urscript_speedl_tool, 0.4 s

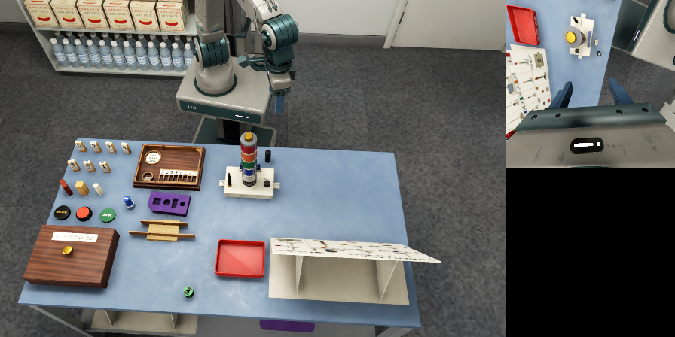R 63 845 771, 0 100 0, -17 0 99, 70. Base. Camera 1234, 0 84 54, 100 0 0

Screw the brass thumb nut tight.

speedl(in_tool([-0.017, 0.007, -0.014, 0.01, 0.01, -0.10]), a=5)
rq_move(93)
set_base([0.000, 0.000, 0.000])
